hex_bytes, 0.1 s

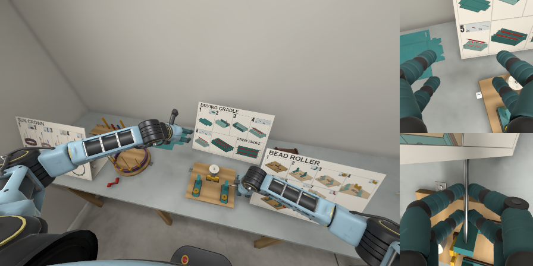R 203 693 280, 5 97 25, -16 26 -95, 0, tips 19 -8 131, 19 8 130, -19 7 131, -19 -9 130. L -82 485 451, 32 69 65, 90 0 -44, 69, tips 19 42 131, 19 -42 131, -19 -42 131, -19 42 131. Base. Camera 761, 0 74 68, 100 0 0

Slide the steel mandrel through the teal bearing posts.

7A8800802800800800FF580080080080080080080080080080080080080080080080080080063C800800800800800800800800800800800800800800800
